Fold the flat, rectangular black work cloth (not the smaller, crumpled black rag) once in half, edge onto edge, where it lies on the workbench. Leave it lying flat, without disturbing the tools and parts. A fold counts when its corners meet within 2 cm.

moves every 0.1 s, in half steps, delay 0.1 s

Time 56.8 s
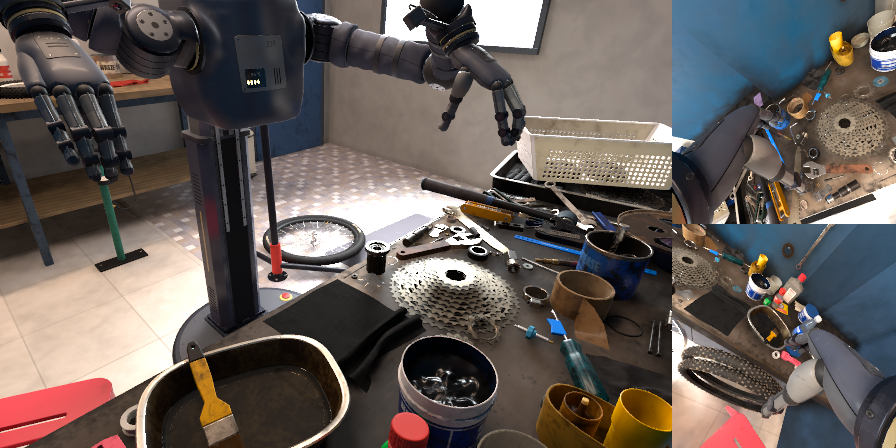C526 R428537374500600500571500429096t515488623i521606624m504606625r487607622l472604602e344475433 L558541427500600500429500571096t515512623i521394624m504394625r487393622l472396602e564526514

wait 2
Li501500500r500511501l500502501
Li502500500m501500500r500542494l502524507
Li502500500m502500500r502564467l506554496
Lr503552448l507562468
Lr502524453l504538454
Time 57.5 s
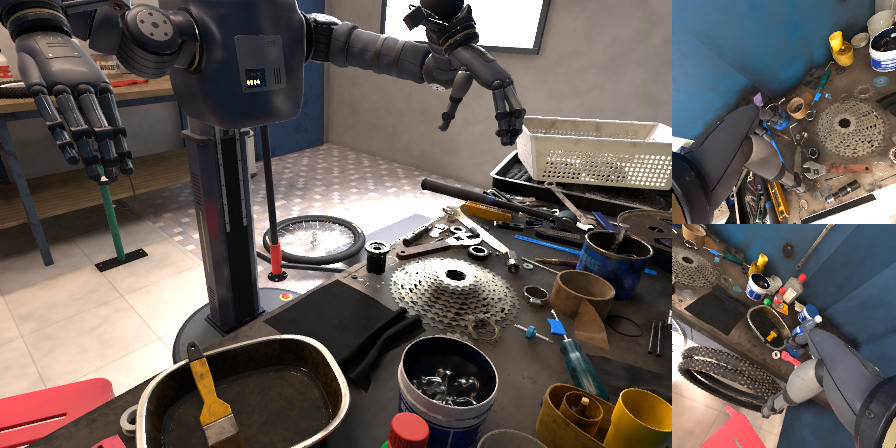C526 R428537374500600500571500429096t515488623i521606624m504606625r487607622l472604602e344475433 L558541427500600500429500571096t515512623i523394624m506394625r489457592l477449598e564526514

Li501500500l502512463
Ll500499483
Lr500500498
Lr500500498
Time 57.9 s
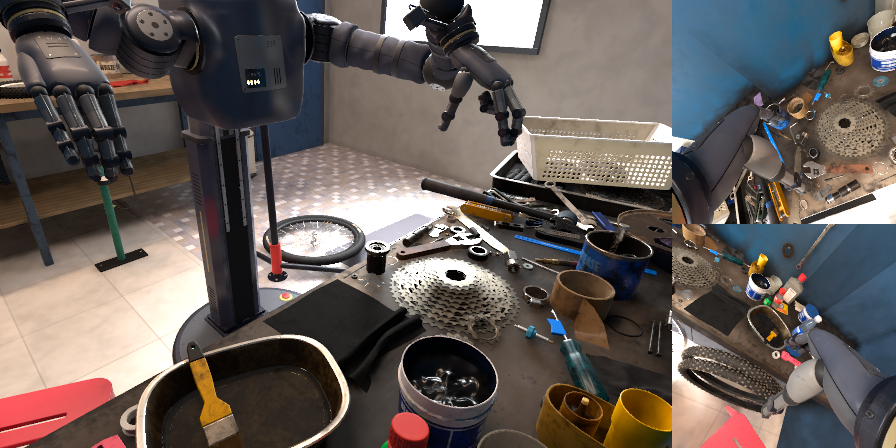C526 R428537374500600500571500429096t515488623i521606624m504606625r487607622l472604602e344475433 L558541427500600500429500571096t515512623i524395624m506394625r490460567l478461561e564526514

Ri501500500r500489501l500498501 Lr500500499l501500499
Ri502500500m501500500r500458494l502476507
Rm502500500r502436467l506446496
Rm502500500r503448447l507438468
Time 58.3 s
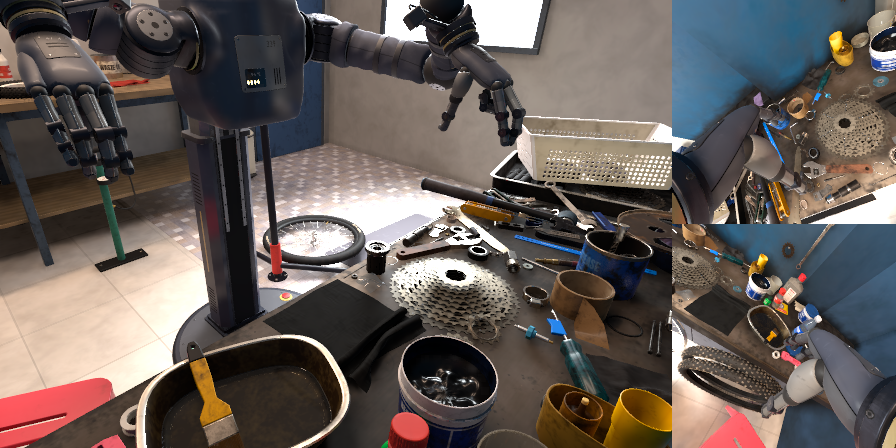C526 R428537374500600500571500429096t515488623i523605624m505606625r488564614l474578609e344475433 L558541427500600500429500571096t515512623i524395624m506394625r490460566l479461560e564526514

Ri501500500r502475456l504462454
Rl502488462
Rl500500484
Rt500501500i500499500m500499500r500501495l501500494 Lt500499500i500501500m500501500
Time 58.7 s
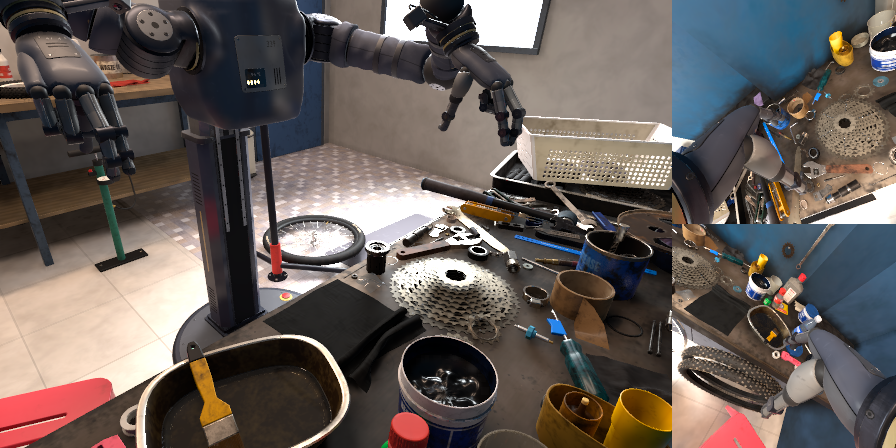C526 R428537374500600500571500429096t515488623i524605624m506606625r490539571l479539562e344474433 L558541427500600500429500571096t515512623i524395624m506394625r490460566l479461560e564526514

R510508501497498497500t500509501i500488501m500491500 L487506496497502497500t500491501i500512501m500509500
R526520503492496492500t500511501i500485501m500488500 L464516488491504493500t500488501i500515501m500512500
R544534506490494485500t500515501i500487500m500488500 L440530479484508489500t500486501i500513500m500512500
R558546508485492479500t500512500i500489500m500488500 L419540469480510484500t500489500i500512500m500512500
